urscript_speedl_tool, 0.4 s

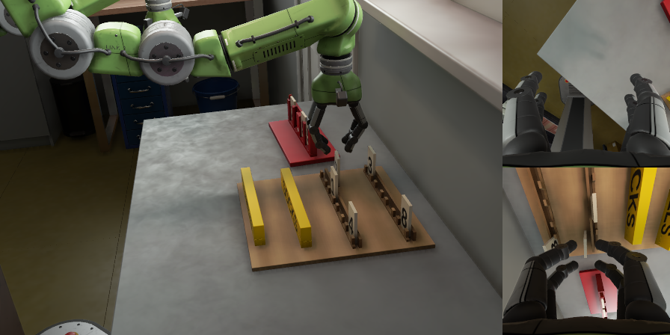R 132 489 1006, 0 100 0, -100 0 -2, 26, tips 19 -21 147, 18 21 147, -18 21 147, -18 -21 146. L -235 416 1325, 0 100 0, 78 0 -62, 126, tips 18 74 147, 18 -74 147, -18 -74 147, -18 74 147. Base. Camera 1389, -4 47 88, 100 8 0

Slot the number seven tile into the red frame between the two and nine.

speedl(in_tool([0.003, -0.001, 0.039, 0.00, 0.00, 0.02]), a=5) # right
rq_move(226) # right
set_thumb([0.000, 0.016, 0.001]) # right
set_index([0.000, -0.017, 0.001]) # right
set_middle([0.000, -0.011, 0.001]) # right
set_ring([0.000, 0.012, 0.002]) # right
speedl(in_tool([0.000, 0.000, 0.000, 0.00, 0.00, 0.00]), a=5) # left
rq_move(0) # left
set_thumb([0.000, 0.000, 0.000]) # left
set_index([0.000, 0.000, 0.000]) # left
set_middle([0.000, 0.000, 0.000]) # left
set_ring([0.000, 0.000, 0.000]) # left
set_base([0.000, 0.000, 0.000])
